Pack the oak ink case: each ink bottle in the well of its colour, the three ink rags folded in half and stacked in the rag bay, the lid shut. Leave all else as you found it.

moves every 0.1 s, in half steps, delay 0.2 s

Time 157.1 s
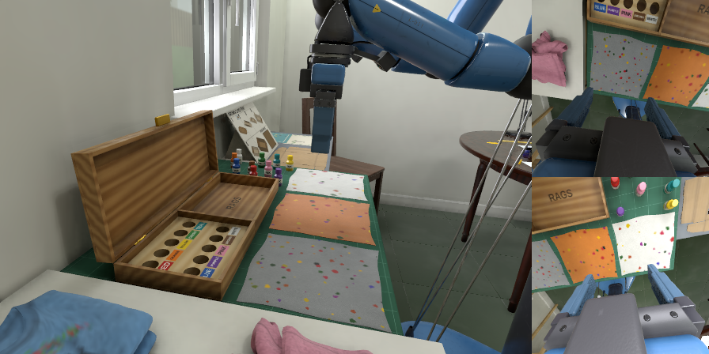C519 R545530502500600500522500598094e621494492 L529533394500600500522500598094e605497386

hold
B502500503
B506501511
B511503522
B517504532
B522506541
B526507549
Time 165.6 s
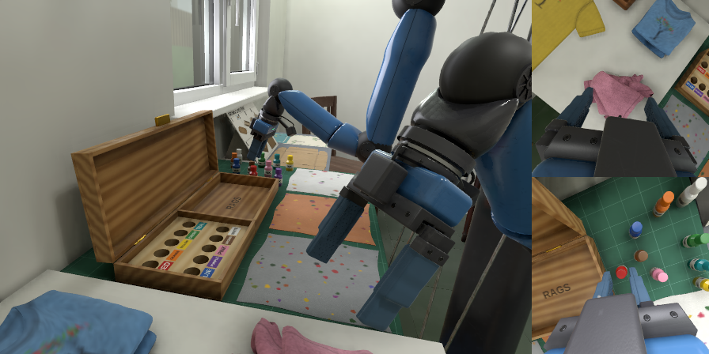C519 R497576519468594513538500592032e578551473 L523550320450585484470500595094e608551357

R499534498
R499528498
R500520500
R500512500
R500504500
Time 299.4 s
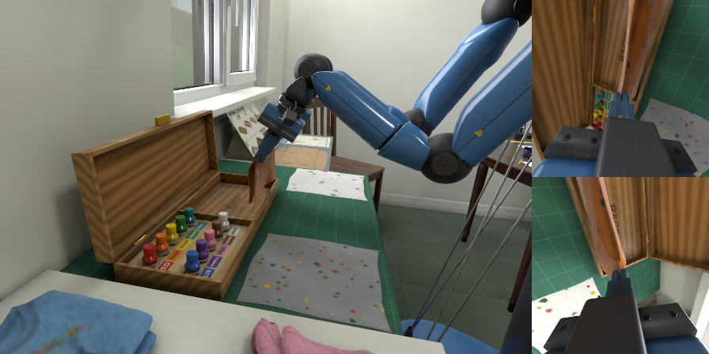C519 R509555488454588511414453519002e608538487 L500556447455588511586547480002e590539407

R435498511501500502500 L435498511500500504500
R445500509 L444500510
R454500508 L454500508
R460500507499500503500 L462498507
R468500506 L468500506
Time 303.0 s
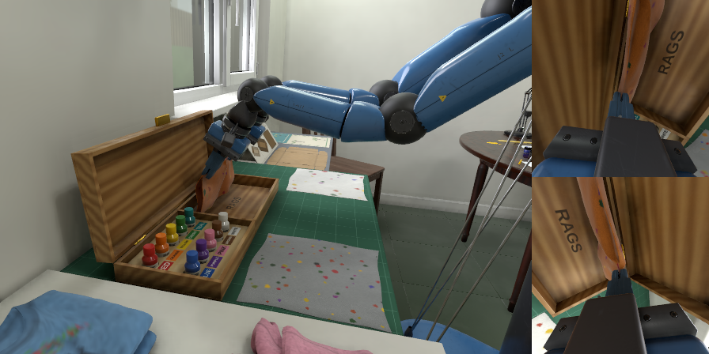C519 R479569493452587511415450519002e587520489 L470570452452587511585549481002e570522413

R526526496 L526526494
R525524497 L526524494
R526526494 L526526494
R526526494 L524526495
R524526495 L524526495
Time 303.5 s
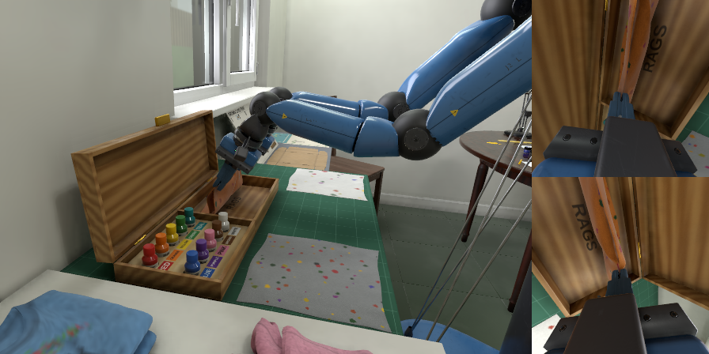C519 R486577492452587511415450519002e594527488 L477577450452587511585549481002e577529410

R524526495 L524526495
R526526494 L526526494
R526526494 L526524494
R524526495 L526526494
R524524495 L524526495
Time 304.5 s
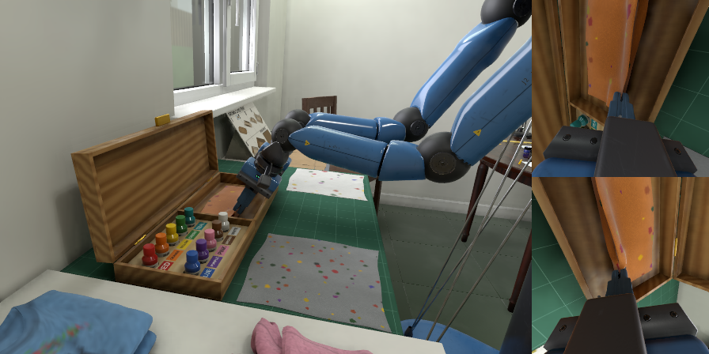C519 R499590489452587511415450519002e607537487 L490591447452587511585549480002e590539406

R504504499 L506506498
R502502499
hold
hold
R501500502500500500515 L500500500500500500514
R501500502500500500513 L500500500500500500513
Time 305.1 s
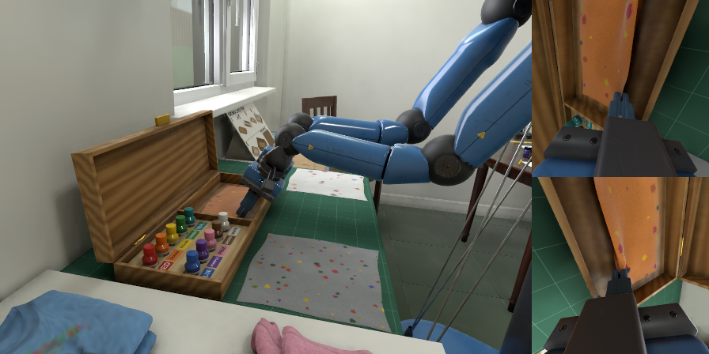C519 R501592488452587511415450519002e609539487 L492592447452587511585549481002e591540405

hold
L500498500
hold
hold
hold
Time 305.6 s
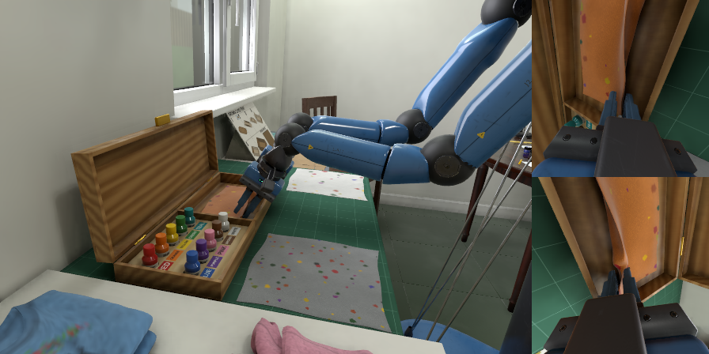C519 R501592489452587511415450519017e609539487 L492592447452587511585549481015e591540405

hold
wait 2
R506490498 L506490500
R514478497 L514478497
R519466494 L520466496
R527456492 L527454492
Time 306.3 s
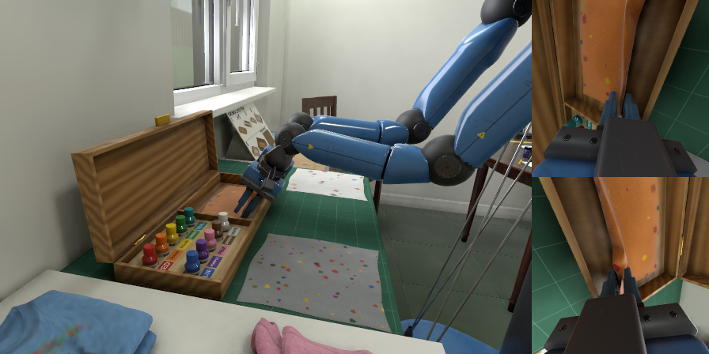C519 R501591489452587511415450519015e609539487 L492592447452587511585549481015e592540405

R536446482499500498500 L535446480499500498500
R542448466500500494500 L542448466500500494500
R539468441497500488500 L542470443497500488500
R535494421495500483500 L535494421495498483500
R534506413496500480500 L532506412496500478500
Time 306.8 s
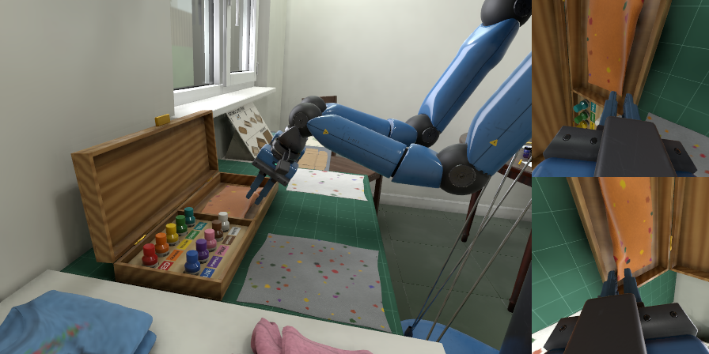C519 R509579484453588511414452519015e615542486 L500579442454588511586548480015e598544401

R534508413496500480500 L531508410496500478500
R534506413496500480500 L534508411494500481500
R534506413496500478500 L536508412494500481500
R535508415494500479500 L536510412494500479500
R535510415494500481500 L534512413494500481500
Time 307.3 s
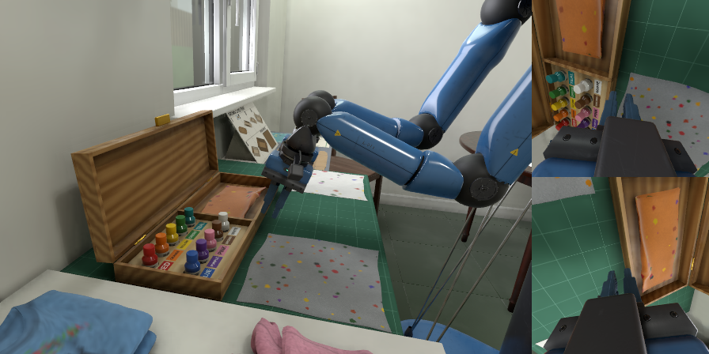C519 R519579461469595508407468521015e613540478 L510579419470595507593531479015e601546394

R534514413495500483500 L533516414495500483500
R535518415496500484500 L533518414496500484500
R533518416497500486500 L534520413496500484500
R532520418496500484500 L534520418496498484500
R528518429497500486500 L529518426497498486500
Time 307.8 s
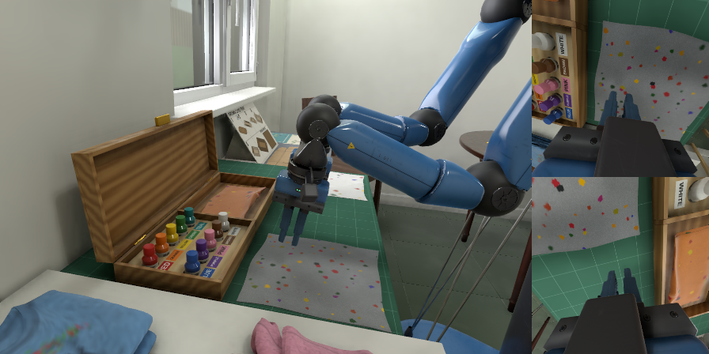C519 R528583438486599504403486522015e609535468 L519583396486599503596514478015e604548387

R523514439496500489500 L523516439497500488500
R519512451497500493500 L518512452496500491500
R516508464498500494500 L514508464497500493500
R510506477498500494500 L511506474498500494500
R507502484 L507504484
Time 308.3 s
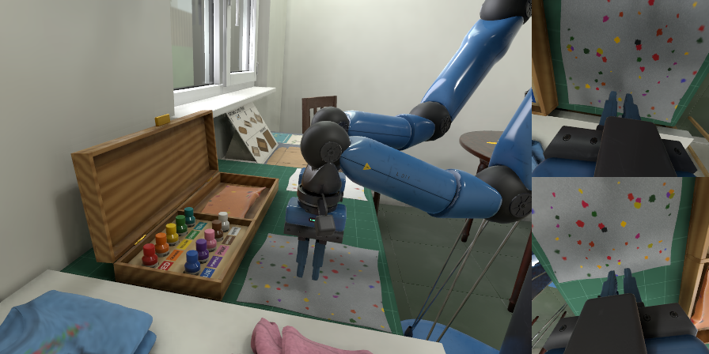C519 R535588419497600501403497522015e606530459 L526588377498600501598502478015e605548383

R505502491 L503502492
L501500497
R500500500
L500498500
hold
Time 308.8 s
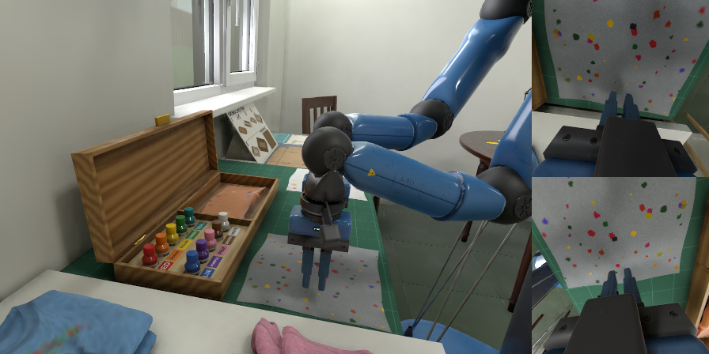C519 R537589415500600500402500522015e605529457 L528589373501600500598499478015e605548382

hold
R500504500500500500529 L500504500500500500529
R501510497 L500510500
R503514497 L499516498
R503516497 L499518498
R501518497 L499518498
R501518497 L497516499
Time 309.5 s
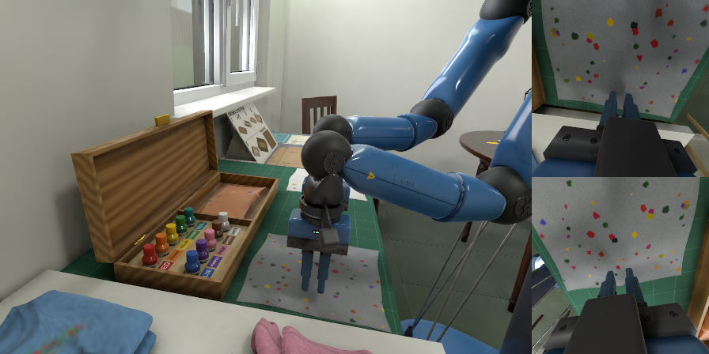C519 R537591414500600500402500522028e605528457 L528591372501600500598499478019e605548382

R502514499 L498514501
R502510499 L498512501
R502508499 L500508500
R501506497 L500504500
hold
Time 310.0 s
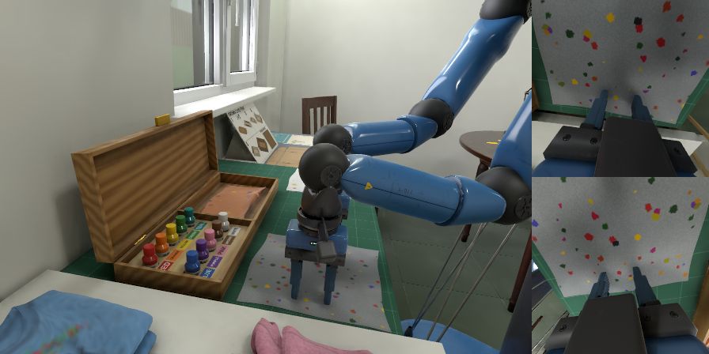C519 R538595414500600500402500522044e605528457 L527596372501600500598499478044e605548382

R500500500
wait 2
L502500499
R500502500 L502502499
L500502500
L500502500
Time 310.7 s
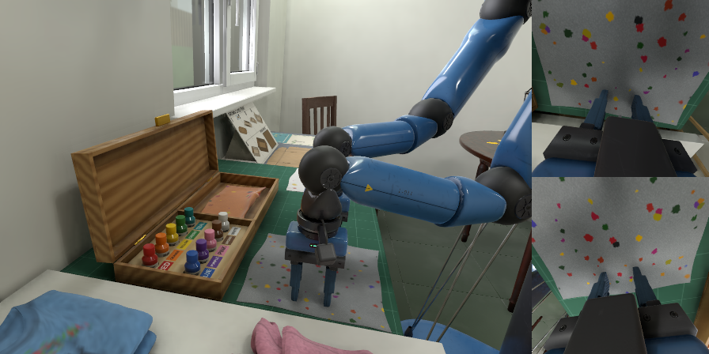C519 R538596414500600500402500522044e605528457 L527596372501600500598499478044e605548382

R500500500 L500502500
R500502500 L500504500
hold
R500502500
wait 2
R500502500500500500490 L500504500499500498490
R500502500500500500490 L500504500499500498490
R500502500500500500490 L500504500502500499490
L500504500502500499490
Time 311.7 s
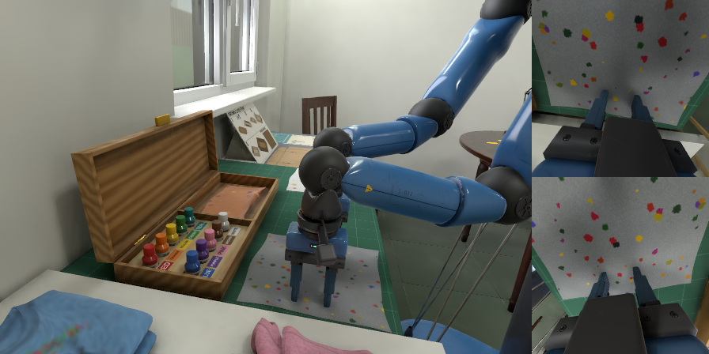C519 R538596414500600500402500522044e604528457 L527596372501600500598499478044e605548382

R500504500500500500490 L502504499499500498490
R500504500500500500490 L502504499499500498490
R500502500500500500490 L502504499499500498490
R498502501500500500490 L502506499499500498490
R498502501500500500491 L502506499500500500492
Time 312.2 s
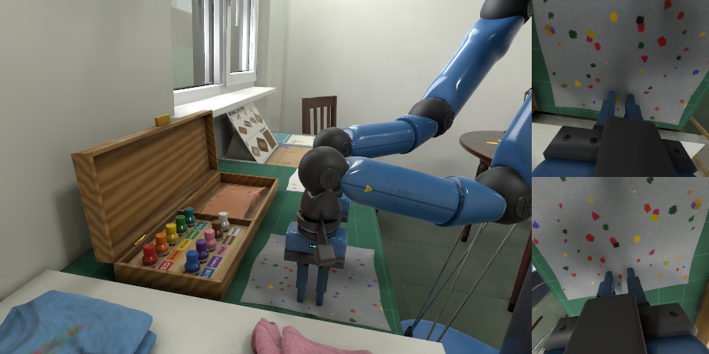C519 R538596414500600500402500522019e604528457 L527596372500600500598500478016e605548382

R500502500500500500492 L502504499502500499494
R501502502502500499495 L502504499501500497500
L502504499499500498495
R501504502500500500500
R501504502
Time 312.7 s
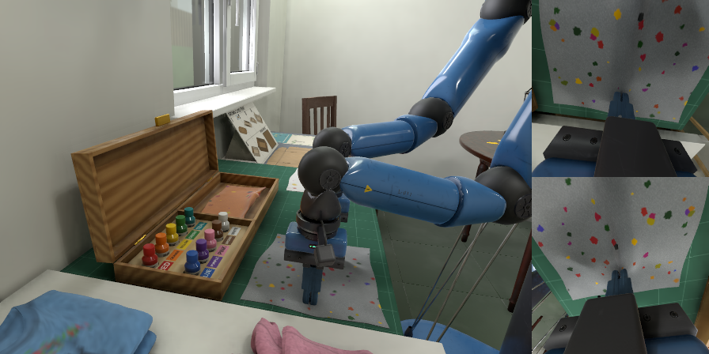C519 R538596414500600500402500522003e604528456 L527596372501600500598499478000e605548382

hold
hold
hold
hold
L502506499
hold
L502504499
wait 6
L502506499
hold
hold
L502504499
hold
hold
L502506499
hold
hold
hold
hold
hold
L502504499
hold
hold
L502506499
hold
L502504499
hold
hold
hold
L502506499
hold
hold
L502504499
hold
L502506499
hold
hold
hold
hold
R501504502502500499497
hold
hold
hold
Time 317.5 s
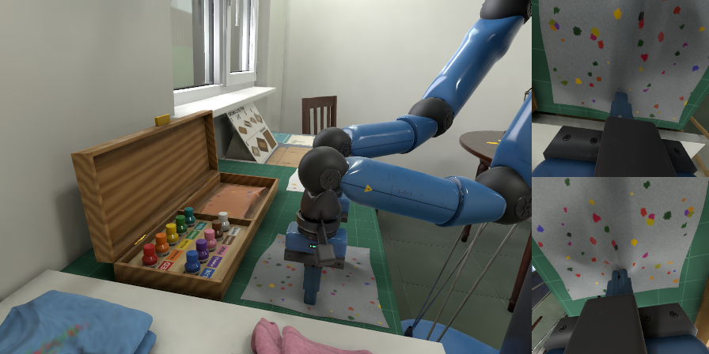C519 R538596414500600500402500522003e604528456 L527596372500600500598500478000e605548382

hold
hold
L502498499
L503492501
L501490502
L503490501
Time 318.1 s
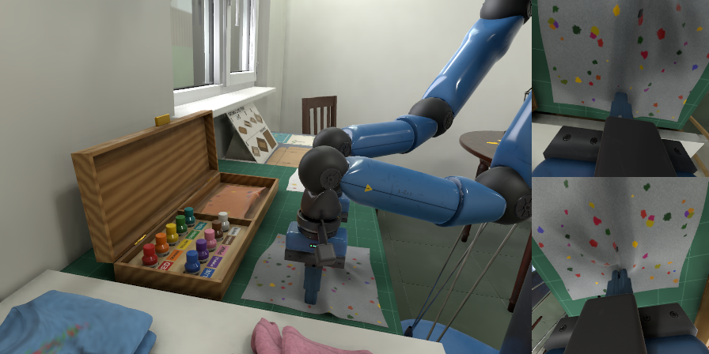C519 R538596414500600500402500522002e604528456 L527596372501600500598499478000e605548382

hold
L500498500
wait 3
L500500500500500500540
L500500500500500500540
L500500500500500500540
L500502500500500500540
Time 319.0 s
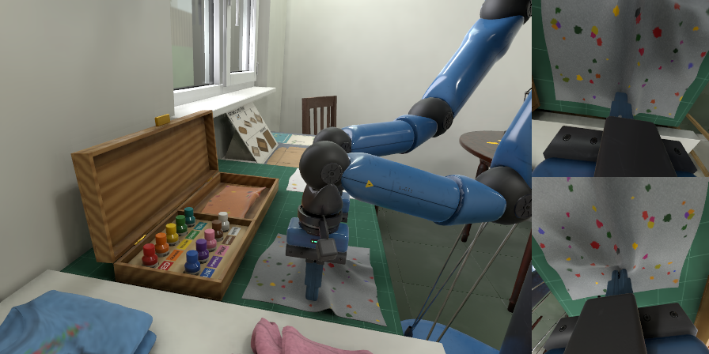C519 R538596414500600500402500522002e604528456 L528594372501600500598499478000e605548382

L500502500500500500540
L500500500500500500534
hold
hold
hold
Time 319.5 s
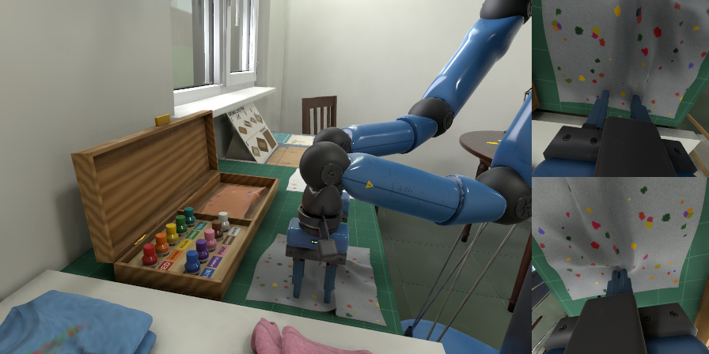C519 R538596414500600500402500522002e604528456 L528595372501600500598499478046e605548382

L501502502
hold
L501504502
L501506502
L501506502
L501504502
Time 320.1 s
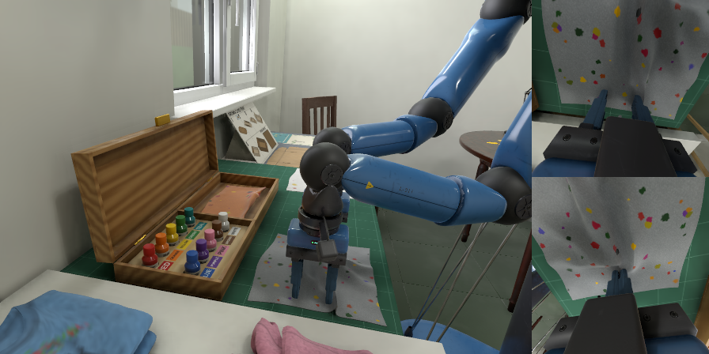C519 R538596414500600500402500522002e604528456 L528595373501600500598499478046e606548382

hold
L500502500
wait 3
L498504501
L498506501
hold
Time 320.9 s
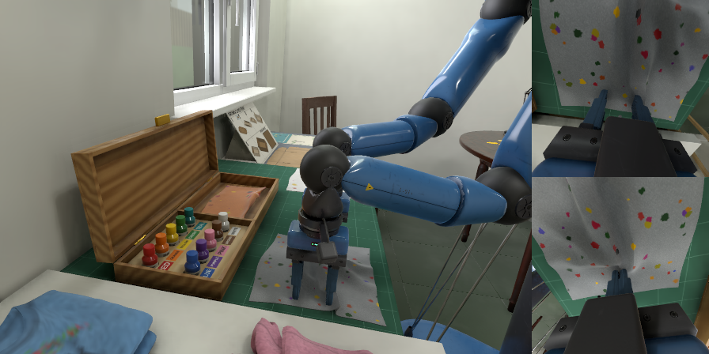C519 R538596414500600500402500522002e604528456 L528596373501600500598499478046e606548382

L499506498
hold
L500506500
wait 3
L499506498500500500490
L499506498500500500490
L500508500500500500490
hold
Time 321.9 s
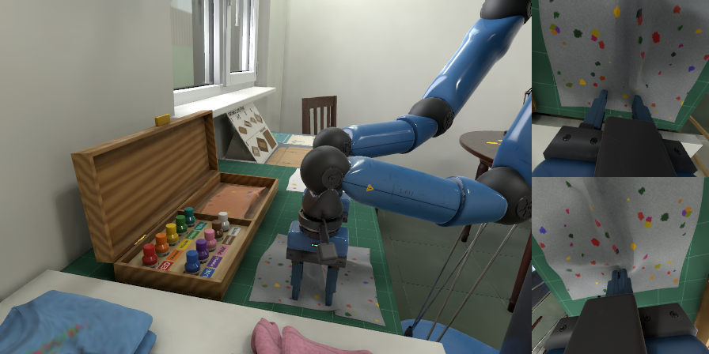C519 R538596414500600500402500522002e604528456 L528596373500600500598500478046e606548382

hold
L502506499501500497490
L502506499501498497490
L502508499500498500490
L502508499500500500500
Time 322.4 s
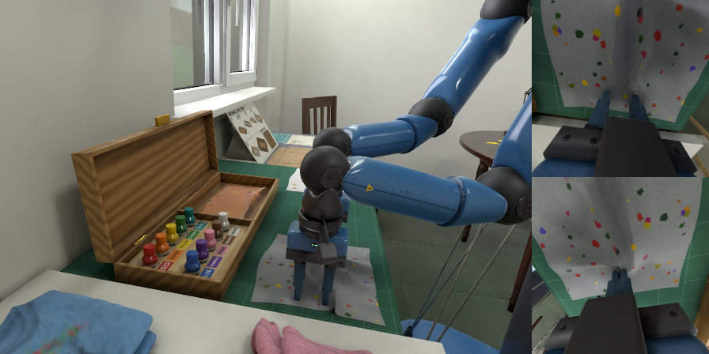C519 R538596414500600500402500522002e604528456 L528596373500600500598500478037e606548382

L502508499501500497490
L502508499501500497490
L502508499500500500491
L502508499500500500491
L502508499501500497495
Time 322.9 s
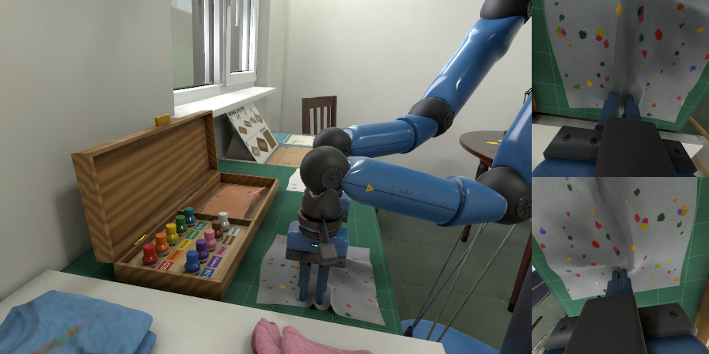C519 R538596414500600500402500522002e604528456 L528596373500600500598500478012e606548382

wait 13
L500510500
hold
L500508500
hold
hold
hold
hold
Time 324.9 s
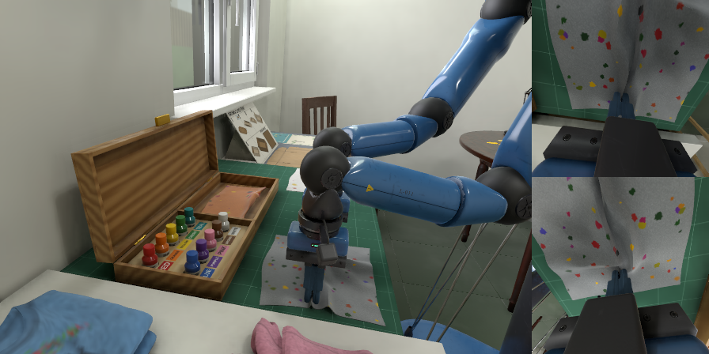C519 R538596414500600500402500522002e604528456 L528596373501600500598500478003e606548382

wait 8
L500510500
hold
L500508500
hold
hold
hold
L500510500
hold
hold
L500508500
hold
hold
hold
L500510500
hold
hold
L498506501
L494502502500502500500
L490500502
L488500503
hold
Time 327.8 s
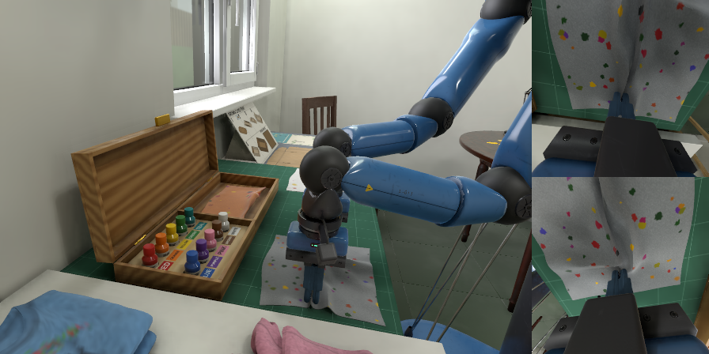C519 R538596414500600500402500522002e604528456 L527596373501600500598499478003e606548382

L496500501
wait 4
L500500500500500500509
hold
hold
hold
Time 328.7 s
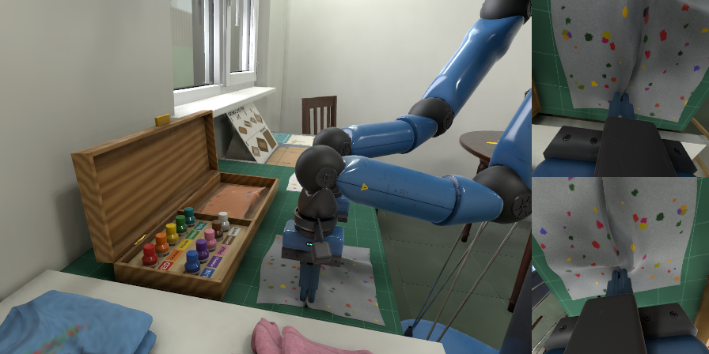C519 R538596414500600500402500522002e604528456 L526596373501600500597499478003e604548382

hold
hold
hold
hold
L500492500
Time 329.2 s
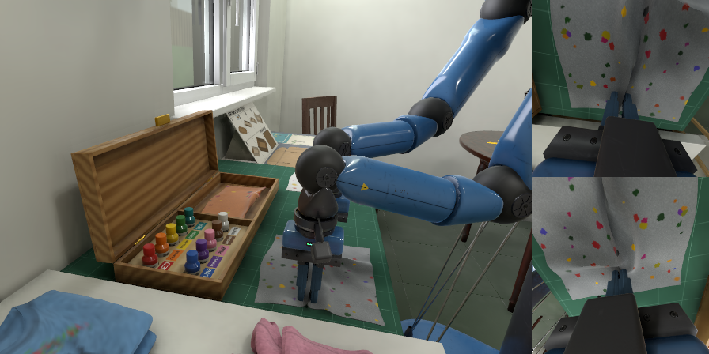C519 R538596414500600500402500522002e604528456 L526596373500600500597500478012e604548382

L498480501
L494470500
L488468503
L476478505
L465492510
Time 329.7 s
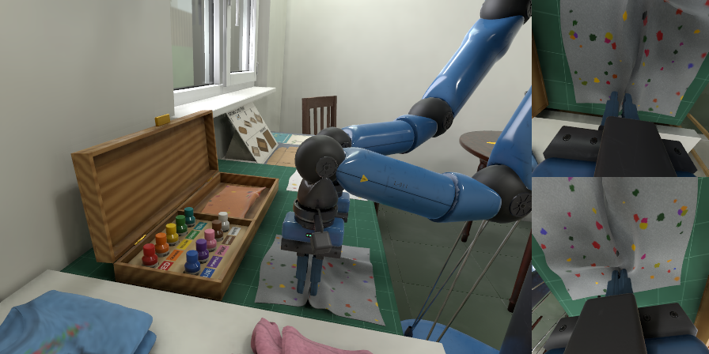C519 R538596414500600500402500522002e604528456 L525591373500600500597500478012e603547382

L459498510
L459502510
L464510508
L471520507
L483524505
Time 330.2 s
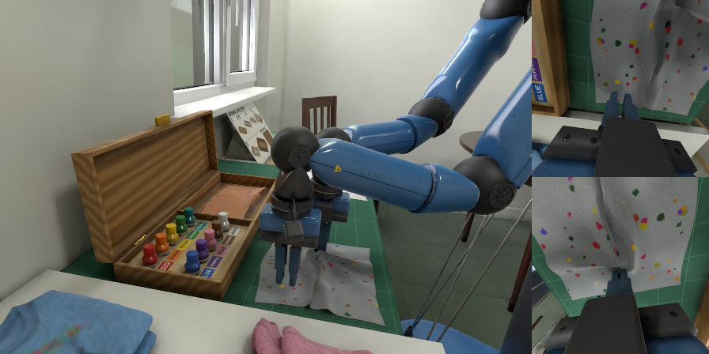C519 R538596414500600500402500522002e604528456 L515590376501600500597499478012e594544382

L494524500
L498518501
L500512500
L500506500
hold
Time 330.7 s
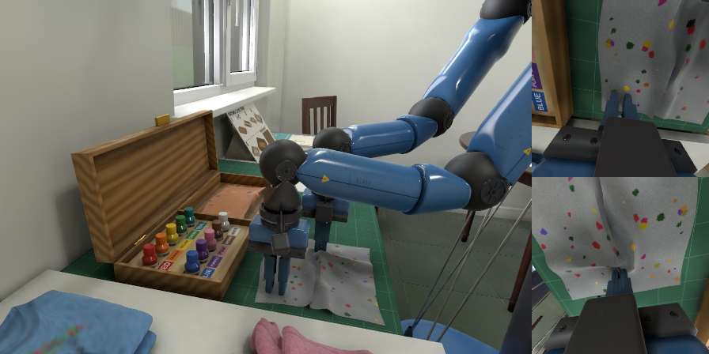C519 R538596414500600500402500522002e604528456 L512596377501600500597499478012e591542382

hold
L500500500
L500502500
L500504500
hold
L498502501
L494504500
L488504503
L484504502
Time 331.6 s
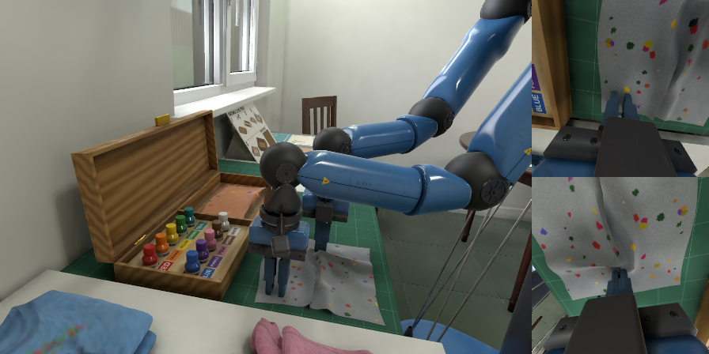C519 R538596414500600500402500522002e604528456 L512596377501600500597499478011e591543382

L480504504
L478504504
L478504504
L478504504
L480504504
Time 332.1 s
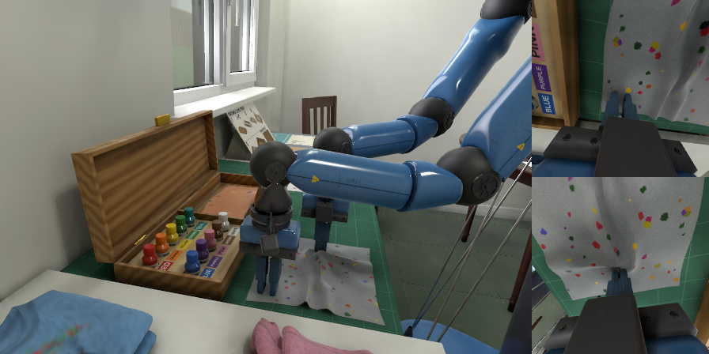C519 R538596414500600500402500522002e604528456 L508596377501600500597499478011e588540382

L482504503
L486504503
L490504502
L492504501501500502500
hold
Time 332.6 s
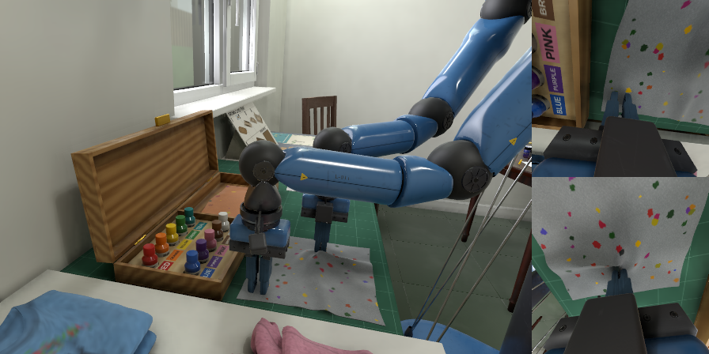C519 R538596414500600500402500522002e604528456 L504596378501600500598499478011e583538382

hold
L498494501
L500482500
L506470500
L516464498
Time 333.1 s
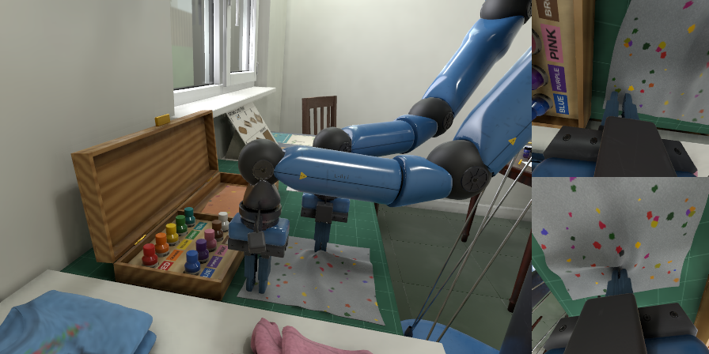C519 R538596414500600500402500522002e604528456 L504595378500600500598500478012e583538382

R501504502500500500500 L530476495
L543494494
L546502492
L546502492
L546502492
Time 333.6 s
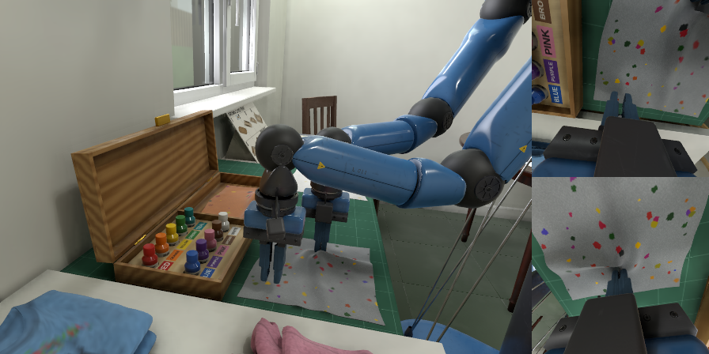C519 R538596414500600500402500522002e604528457 L511590377500600500597500478012e589541382

L546502492
L540502493
L531502496
L521502498
L514502497
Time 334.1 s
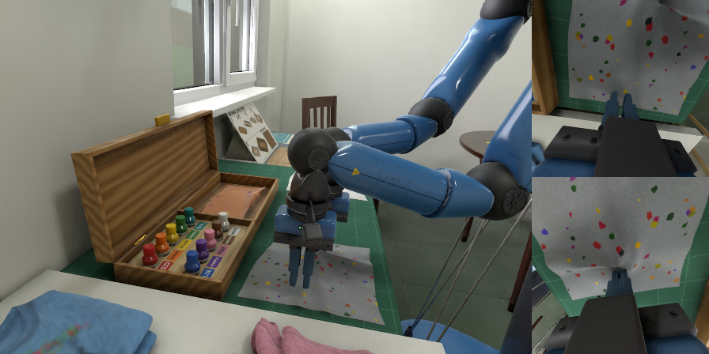C519 R538596414500600500402500522002e604528457 L523590375500600500598500478012e600546382

hold
L504500499
hold
hold
hold
